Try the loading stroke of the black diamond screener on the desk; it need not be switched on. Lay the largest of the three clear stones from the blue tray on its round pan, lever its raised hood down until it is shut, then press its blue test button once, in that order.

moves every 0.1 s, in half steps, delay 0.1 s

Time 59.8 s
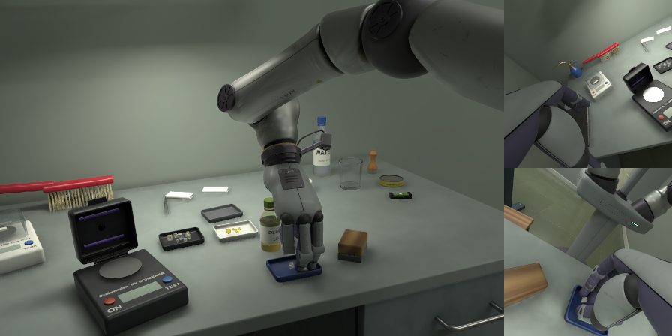C516 R513585405500600503517503402012t517537637i524566637m505566637r489531588 L423526347500600501555501416106t517512636i528385637m505384638r482384634

R499500504
hold
hold
hold
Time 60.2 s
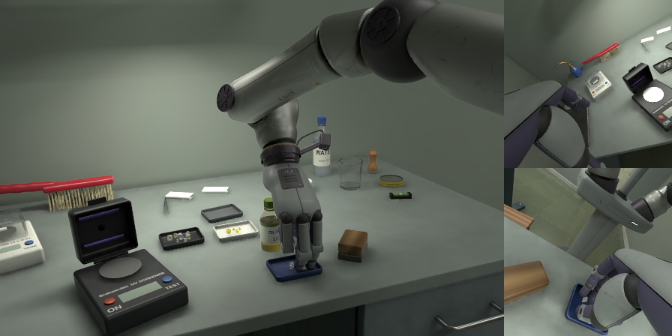C516 R513585405500600503517503402012t517537637i524566637m505566637r489531588 L423526347500600501555501416106t517512636i528385637m506384638r482384634

hold
hold
R500502500
hold
hold
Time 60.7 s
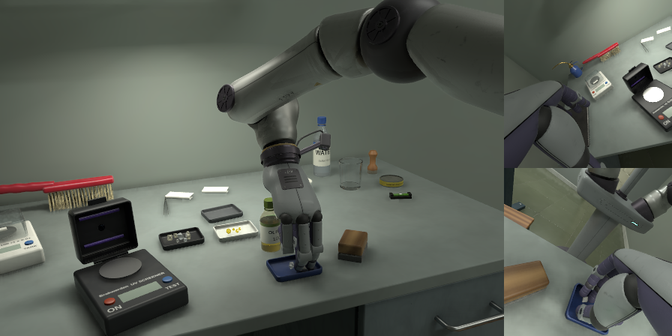C516 R513585405500600503517503402012t517537637i524566637m505565637r489531588 L423526347500600501555501416106t517512636i528385637m505384638r482384634

R499502502t500504500i500499501m500498501
Rt500506500i500497501m500496501
R500502500i500496501
Rt500506500i499494500m500495500
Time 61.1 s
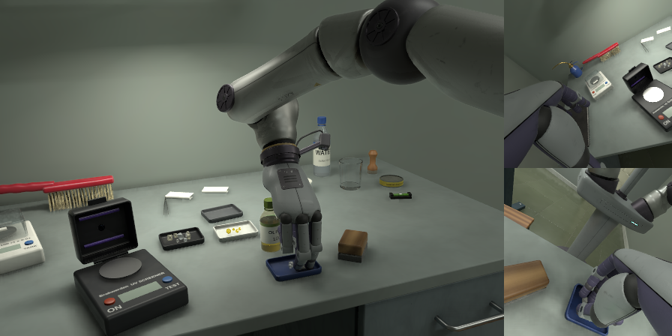C516 R513585405500600503517503402006t517541637i524564638m505562638r489531588 L423526347500600501555501416106t517512636i528385637m506384638r482384634

Rt500505500i499493500m500495500
Rt500501500i500497500m500499500
Rt500501499i500499499r500500499
Rr500499498
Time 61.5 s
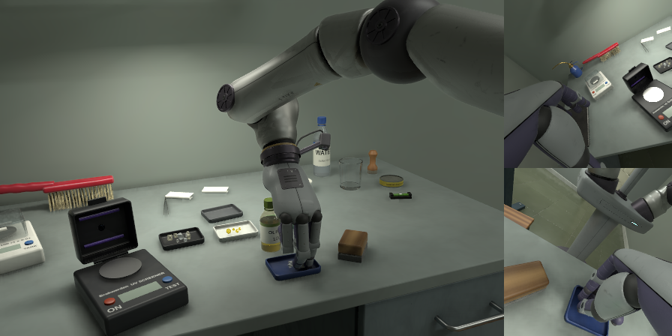C516 R513585405500600503517503402000t517544638i523559639m506559638r489531588 L423526347500600501555501416106t517512636i528385637m505384638r482384634

hold
Rr500499498
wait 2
R500500500
R500498500
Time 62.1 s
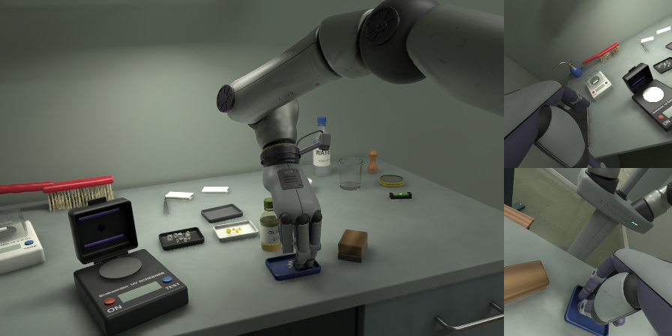C516 R513585405500600503517503402000t517544637i523560638m506559637r489530586 L423526347500600501555501416106t517512636i528385637m505384638r482384634

R500494500
R500490500
R500488500
R500484500
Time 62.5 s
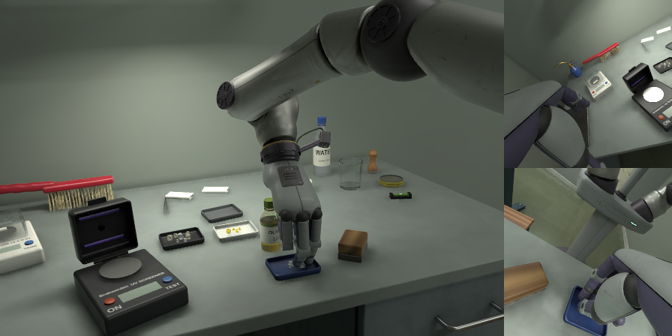C516 R513583405500600503517503402000t517545637i523559638m506559638r489530586 L423526347500600501555501416106t517512636i528385637m505384638r482384634

R500482500r500500499
R500482500
R500488500
hold
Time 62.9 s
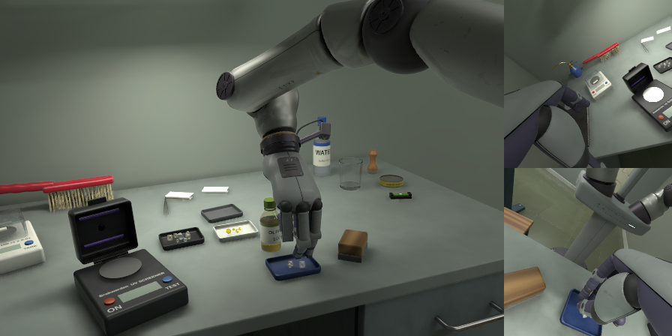C516 R513580405500600503517503402000t517545637i523559638m506559638r489530585 L423526347500600501555501416106t517512636i528385637m506384638r482384634

hold
R505490491t500503499i500498499m500499499
R511478483t501512496i499493498m500494497r500500498
R514472478t502522490i499488495m500490494r500499495
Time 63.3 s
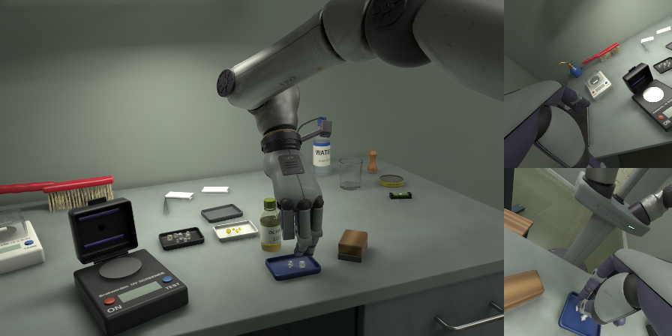C516 R514577404500600503517503402000t517547636i523558637m505558637r489530584 L423526347500600501555501416106t517512636i528385637m505384638r482384634

R513476480t503523489i499487494m500489494r500499495
R507486488t502514494i499491496m500495497r500499495
R502496497t501505498i500496498m500499500r500499495
Rt500497501i500499500m500503502r500499495
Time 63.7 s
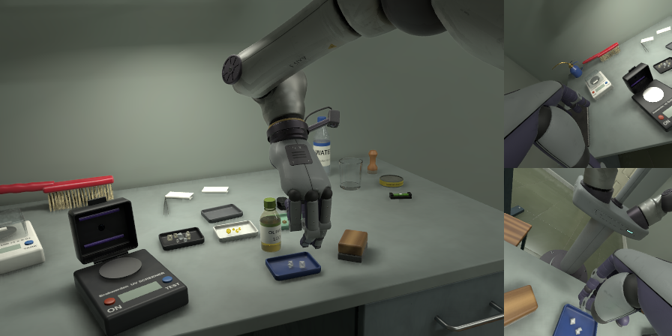C516 R516574401500600503517503402000t517549635i523558637m506555635r489529579 L423526347500600501555501416106t517512636i528385637m505384638r482384634

Rt500498500i500500501m500503502r500499495
Rt500498500r500500497
Rt500494501i501508502m500499499
Rt500481504i502523504m500493493r500501502
